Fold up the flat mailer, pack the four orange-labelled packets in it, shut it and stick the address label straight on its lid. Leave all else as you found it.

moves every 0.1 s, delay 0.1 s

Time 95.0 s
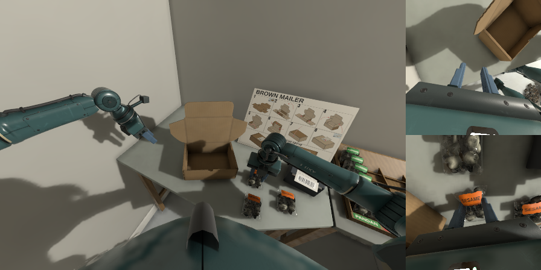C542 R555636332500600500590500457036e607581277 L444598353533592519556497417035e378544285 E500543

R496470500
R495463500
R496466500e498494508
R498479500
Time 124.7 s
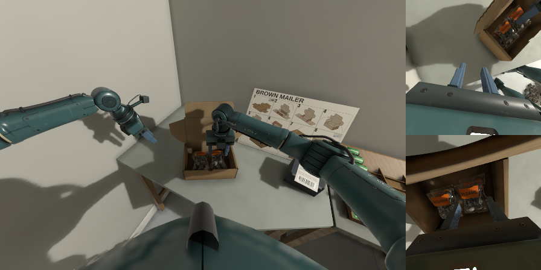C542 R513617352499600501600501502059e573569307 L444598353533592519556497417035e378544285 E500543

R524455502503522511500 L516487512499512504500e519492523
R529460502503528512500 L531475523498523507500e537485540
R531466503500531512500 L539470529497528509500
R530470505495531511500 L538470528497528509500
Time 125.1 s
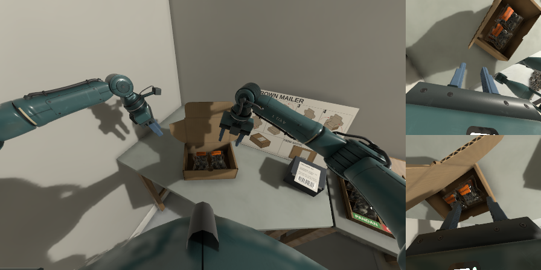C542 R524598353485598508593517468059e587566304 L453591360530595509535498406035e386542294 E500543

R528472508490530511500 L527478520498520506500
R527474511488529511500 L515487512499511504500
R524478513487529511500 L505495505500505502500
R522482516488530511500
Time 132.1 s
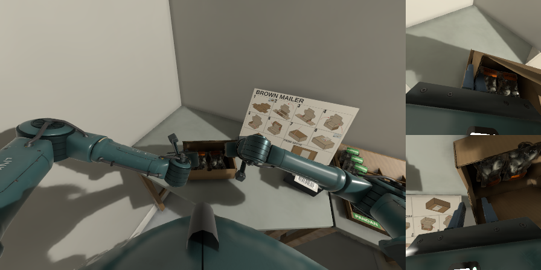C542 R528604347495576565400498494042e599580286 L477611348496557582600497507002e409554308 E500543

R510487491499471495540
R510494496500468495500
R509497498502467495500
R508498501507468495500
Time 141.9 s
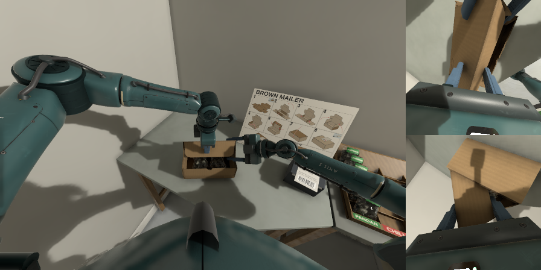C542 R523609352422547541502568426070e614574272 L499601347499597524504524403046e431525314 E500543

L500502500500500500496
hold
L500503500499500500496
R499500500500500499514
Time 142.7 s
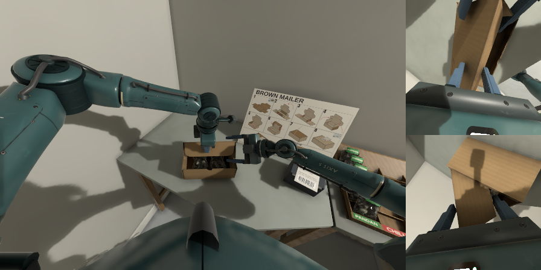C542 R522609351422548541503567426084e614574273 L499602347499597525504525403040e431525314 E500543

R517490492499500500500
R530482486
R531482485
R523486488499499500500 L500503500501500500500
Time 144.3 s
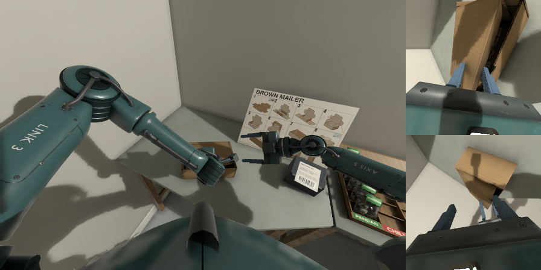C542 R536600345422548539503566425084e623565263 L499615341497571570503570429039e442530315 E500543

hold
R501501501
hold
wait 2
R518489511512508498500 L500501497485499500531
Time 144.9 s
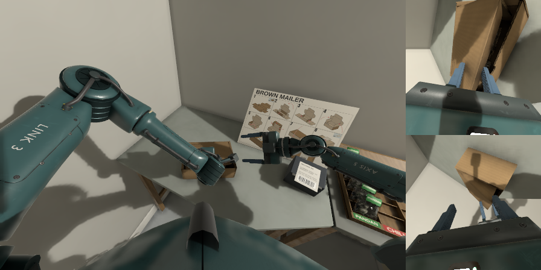C542 R536601345422548539503566425084e623565263 L499615341497571570503570429039e442530315 E500543

R538478520525515495500 L500501493471500499500
R550476514528517494500 L501499491468500498500
R554480503526517494500 L502499491471500498500
R557488491522517493500 L503503492477500498500
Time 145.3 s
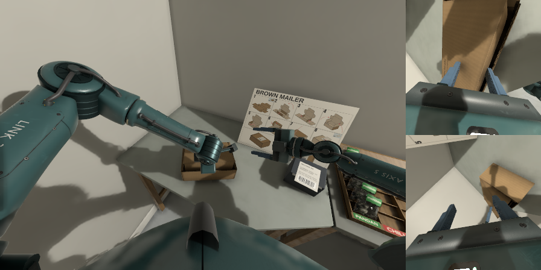C542 R549594350433538564496585447084e628557254 L499615338498590543504543410063e435528314 E500543

R555495482517516494500 L501508494483501498500e497509501
R551499473514514496500 L500513495490501499500
R548502466511513497500 L500515497
R542506460508513497500 L500515498501500501500
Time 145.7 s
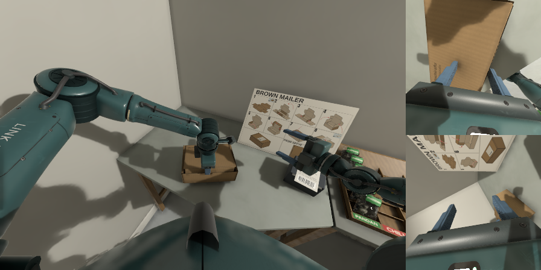C542 R573591343454522586495596473084e631538242 L500618336500598518504518402070e433531315 E500543

R536511456505513498500 L500513499503500501500
R530514451502513500500e497481494 L500508499
R524515448501512502500
R518516446499512503500
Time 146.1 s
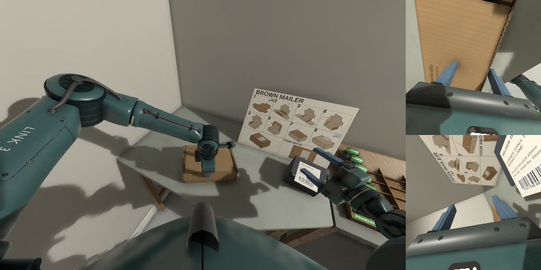C542 R589595324472515595494598482084e630524239 L500622336499598521504521402071e434533315 E500543

R513517449498512504500
R507511468
R501505490499503501500
R500503500
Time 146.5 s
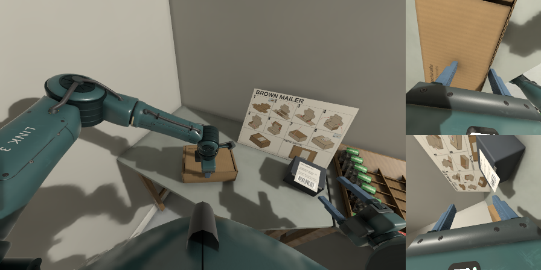C542 R595600304485515598487598483084e630523239 L500622336499598521504521402071e434533315 E500543

hold
hold
hold
R499524502500500500460 L499483500499497499464
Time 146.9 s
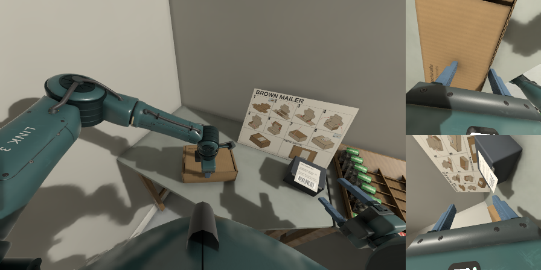C542 R595601304486516598486597482084e630523239 L500622336499598521504521402071e434533315 E500543

R499545505500500500460 L499464500498493498500
R498542512500500500460 L498461503498484495500
R497528518500500500460 L496470505497475492500e485486496
R496516521500500500463 L493475508497470490500e484490496
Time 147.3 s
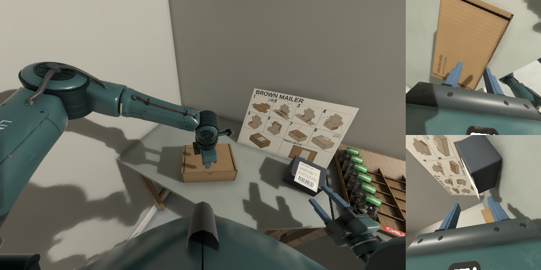C542 R594616308486515598486598483058e631538240 L499609336501598519523519404045e430528314 E500543

R497508520 L492476511497470490500e481490495
R498503517499500500500 L489477515496470490500
R498501514 L486479519496470490500
R499501508 L482483522497470491500
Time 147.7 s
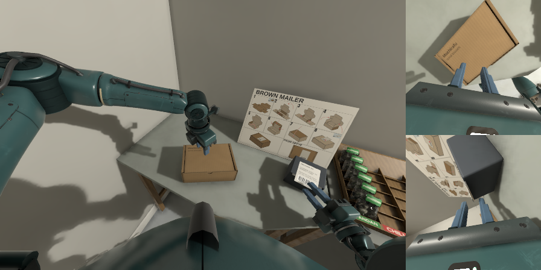C542 R593619316486516598486597482026e631545241 L495599342508598517565507424035e422523312 E500543

L481486525497470491500
L479490528497470490500
L479495527497472491500e484503495
L486498517498483494500e491501497
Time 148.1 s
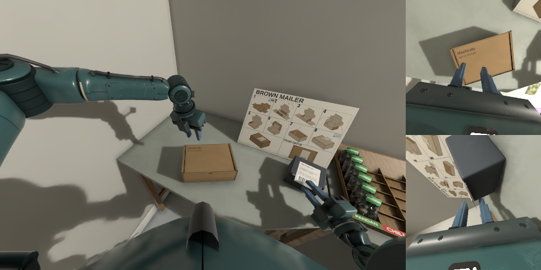C542 R593619317486516598486597482026e631546241 L486593353515597517592493461035e413524309 E500543

R500500500 L496499506
hold
hold
R500500500500500500474
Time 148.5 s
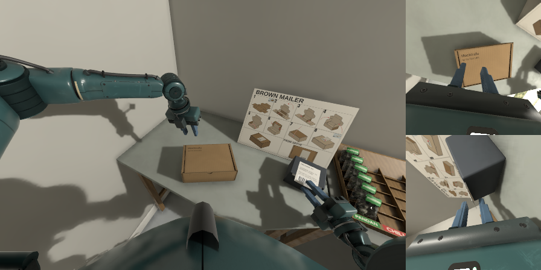C542 R593619317486516598486597482026e631546241 L484593356517597518595489470035e411524308 E500543

hold
L500500500
hold
hold
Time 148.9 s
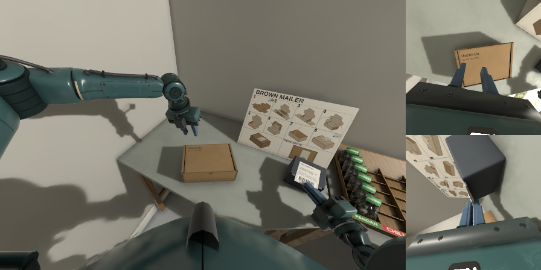C542 R593619317486516598486597482003e631546241 L484593356517597518595489470035e411524309 E500543

hold
hold
hold
R500499500
R501492501
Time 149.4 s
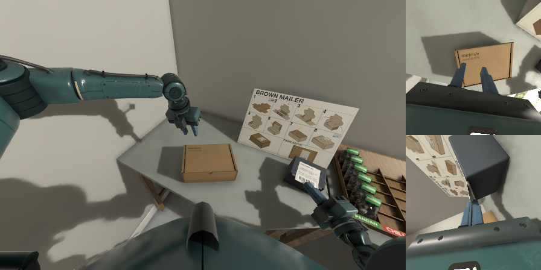C542 R593618317486514598487598484000e631546241 L484593356517597518595489470035e411524309 E500543

R501486502
R502484502
R501482502
R501478502
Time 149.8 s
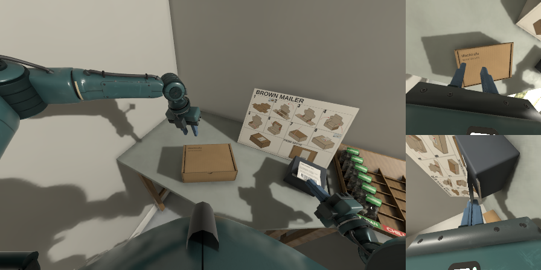C542 R594613318486516598486597482000e632540241 L484593356517597518595489470035e411524309 E500543

R501475502
R502475502
R501485501
R500495500
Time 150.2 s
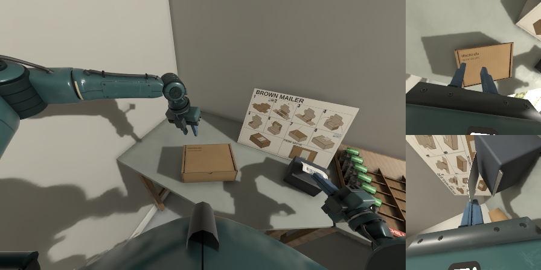C542 R594603318486516598486597482000e631530239 L484593356517597518595489470035e411524308 E500543

hold
hold
R482497515500496500500
R463494530500492500500
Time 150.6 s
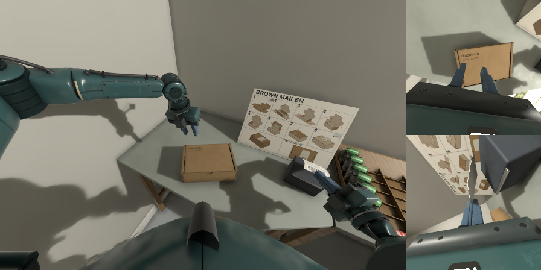C542 R594602318486516598486597482000e631529239 L484593356517597518595489470035e411524308 E500543

R455494534500490500500
R453495532500490500500
R452495529500490500500
R450496526500489500500
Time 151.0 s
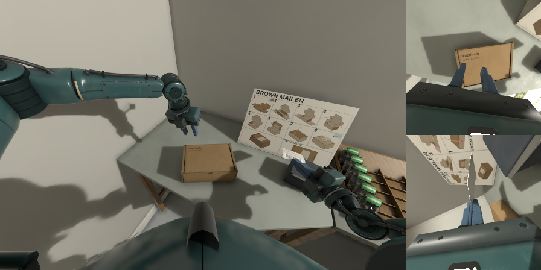C542 R576599332473516595489597481000e631540242 L484593356517597518595489470035e411524308 E500543

R448497521500489500500
R446498517500488500500
R445499511500488500500
R444500507500488500500e487531525
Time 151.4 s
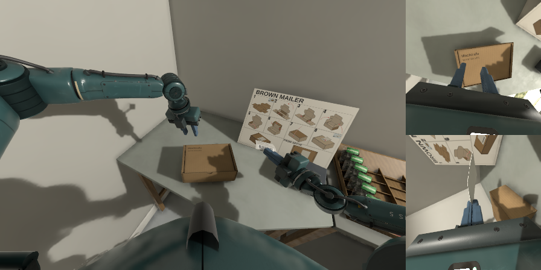C542 R554598341458516589492598479000e629557248 L484593356517597518595489470035e411524308 E500543

R443502503500487500500e485527528
R444503502500487500500e482524530
R444504501499487500500e480517535
R444505500499487500500e479509541
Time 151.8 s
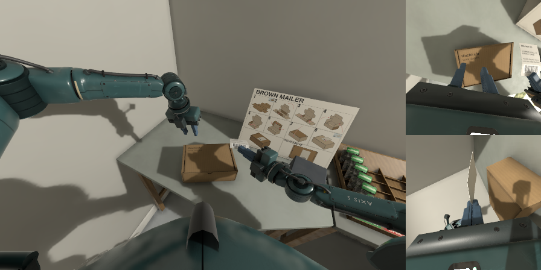C542 R529598343442516580496598478000e622569260 L484593356517597518595489470035e411524308 E500543

R445506500500488500500e476504544
R449507499500488500500e475501541
R469504499e484499525
R490501499e495499509
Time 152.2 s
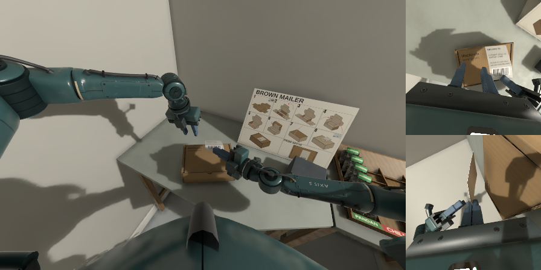C542 R505601343428516568501598478000e611572278 L484593356517597518595489470035e411524308 E500543

R500500499500499500500e500499501
hold
R501500501500500500500
hold
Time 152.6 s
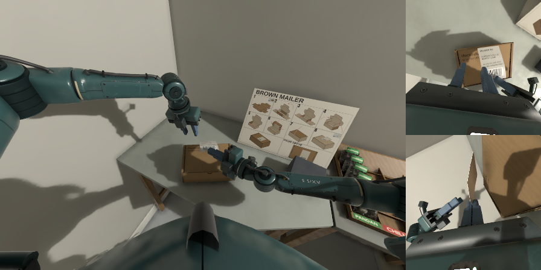C542 R502601343427516566501598478000e610572281 L484593356517597518595489470035e411524308 E500543

R500500500
R500504497
R501510491500499500500
R501515488 L510505501497494502500
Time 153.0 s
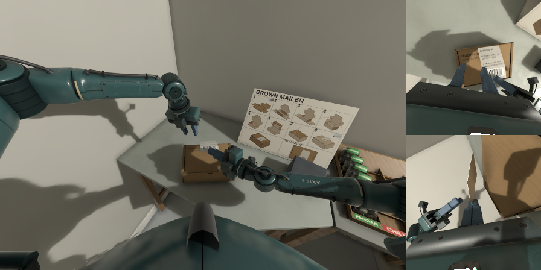C542 R502602343427516566501597478000e610572280 L484593356517597518595489470035e411524308 E500543

R501517489500499500500 L526515502491485506500
R501516492 L538524502487480509500
R501515494 L539531501486479509500
R500514496 L529533500490484506500e554522507
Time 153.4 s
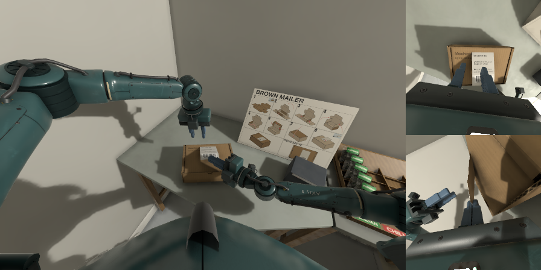C542 R503609338426516565501597478000e610577276 L493599356507599509599494489035e427527313 E500543

R500514497 L513532500496492503500e528517502
R500511498 L502527501
R500506499 L499524501
L500520501
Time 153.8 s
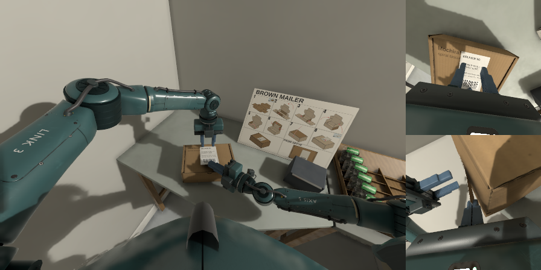C542 R503615337426516565501597478000e609581273 L501612356500600500600500505035e442536315 E500543

R500500500 L500514501
L499510500
L500509500
L500506500
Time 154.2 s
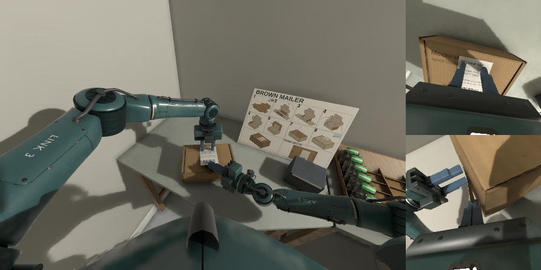C542 R503615337426516565502597478000e609581273 L501619357500600500600500504035e442540315 E500543

L500505500
hold
L500505500
hold
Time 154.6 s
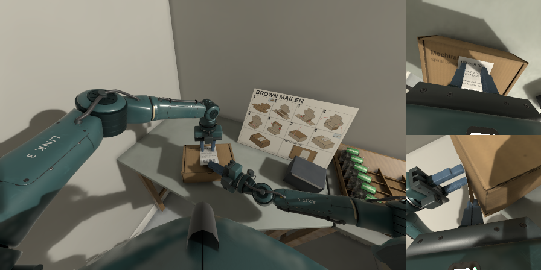C542 R503615337426516565502598478000e609581274 L501620357500600501600500505035e443541315 E500543

R500500500500500500511
hold
hold
hold
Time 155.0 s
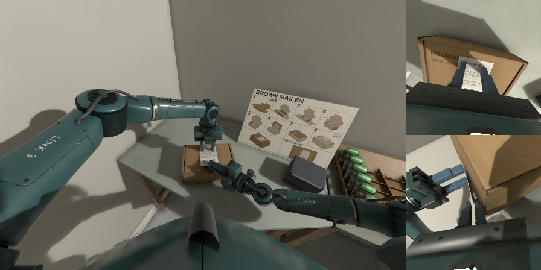C542 R503615337426516565502598478011e609581274 L501620357499600501600501505035e443541315 E500543

R503501497
R507500491
R513498488
R519497487
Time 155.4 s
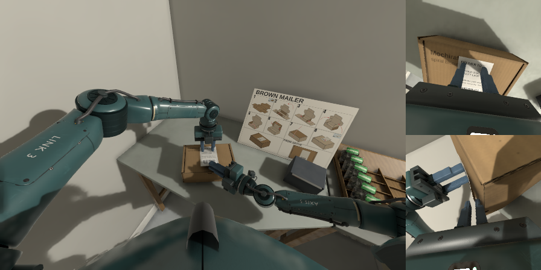C542 R504615335426516565501598478011e610581272 L501620357500600501600500505035e443541316 E500543

R529493488
R541486490
R548481493 L500502498
R551480496 L500496494
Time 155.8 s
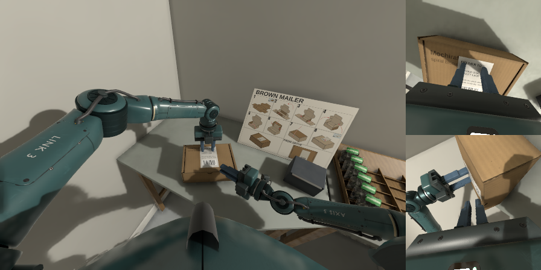C542 R517611329426516565502598478011e619573263 L501620357499600501600500505035e443541316 E500543

R543482498 L501491488
R529486499 L500490484
R516492500 L500497482
R506497500 L501504484e496495500
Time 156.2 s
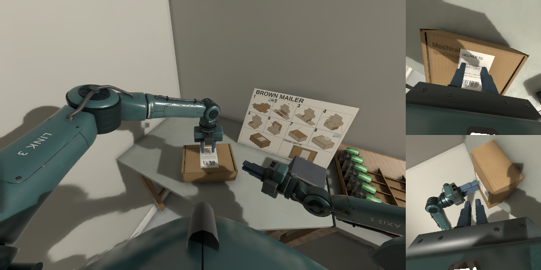C542 R535603328426516565502597478011e628557253 L501617352500600501600500504035e439538315 E500543

R501500500 L501509488499500500500
L500510494
L500508499
L500504500
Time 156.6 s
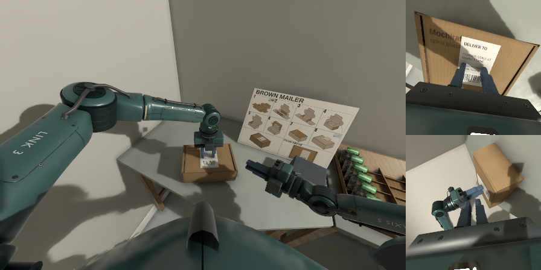C542 R537602328426516565502598478011e628556252 L501620347500600500600500504035e438537315 E500543

L500502498
L500498496
L500494491
L501489487
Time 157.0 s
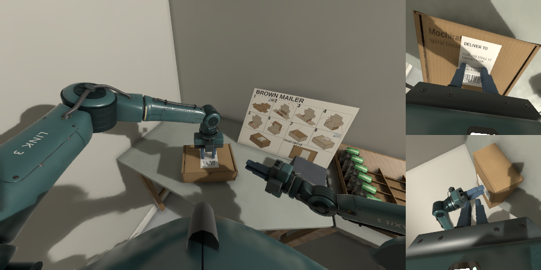C542 R537603328426516565502598478011e628556252 L501620346500600500600500504035e438537315 E500543

L501491483
L500499481
L500507484
L500511492
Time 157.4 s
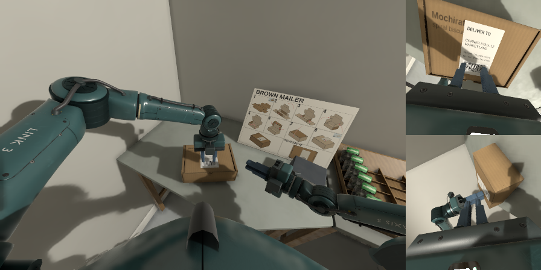C542 R537603328426516565502598478011e628556252 L501617339500600500600500504035e435534315 E500543

L500511498
L500507500
hold
hold
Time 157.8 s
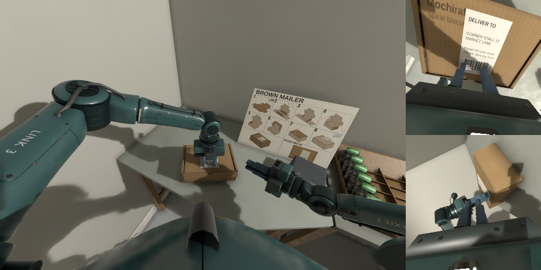C542 R537603328426516565502598478011e628556252 L501620337500600500600500504035e435536315 E500543

L500497500
L500488500e501490500
L501485501
L500492500
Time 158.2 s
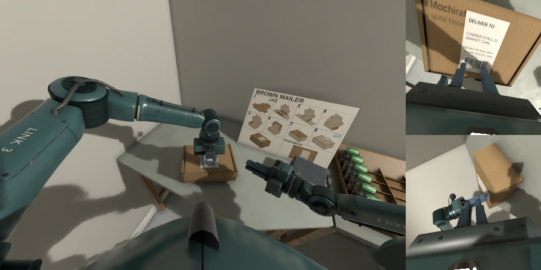C542 R537603328426516565502598478011e628556252 L501617337500600500600500504035e435534315 E500543

hold
L500500500
hold
R504491497500500500540 L500488500500500500535
